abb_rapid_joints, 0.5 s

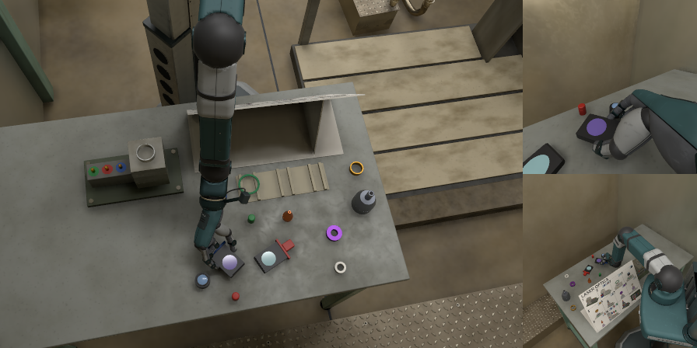R joints 52 88 80 -41 54, 477 -477 35, 65 -3 -76, -5 -100 0, 28, tips 16 18 124, 16 77 125, 6 45 64. Torso joints 918. Base. Camera 647 -678 1296, -18 32 -93, 75 65 8
MoveAbsJ [52.1,88.3,79.7,-40.6,54.5], vmax, fine, tool0;
g_MoveTo 28.4;
Set_thumb [15.9,17.7,124.3];
Set_index [15.5,77.3,125.3];
Set_middle [6.4,45.0,63.8];
Set_torso [918.1];
Set_base [0.0,0.0,0.0];

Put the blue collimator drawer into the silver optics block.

MoveAbsJ [56.3,66.5,104.7,-43.9,54.4], vmax, fine, tool0;
g_MoveTo 13.3;
Set_thumb [16.7,33.0,122.1];
Set_index [16.9,61.5,122.5];
Set_middle [6.4,44.9,62.7];
Set_base [-0.1,0.0,0.0];
